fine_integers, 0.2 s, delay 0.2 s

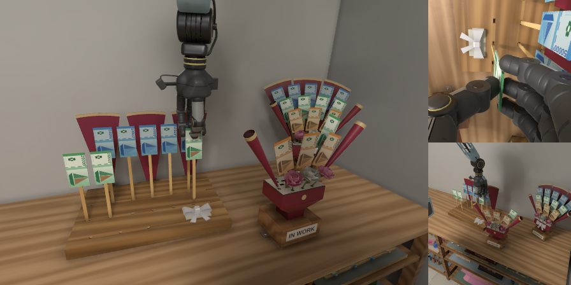R 792 -41 296, 10 -2 -99, 97 -20 10, 0, tips 0 -10 175, 30 8 177, 0 10 178, -30 8 177. Base. Camera 188 232 490, 82 -47 -33, -49 -87 3
79161,-4057,29594,23728,19270,965,0,0,-1021,17496,3034,806,17733,0,981,17778,-3034,837,17731,0,0,0

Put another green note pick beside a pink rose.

75830,-9789,33639,23690,19615,1312,22,0,215,16907,3034,323,17486,0,178,17484,-3034,363,17490,1,0,0
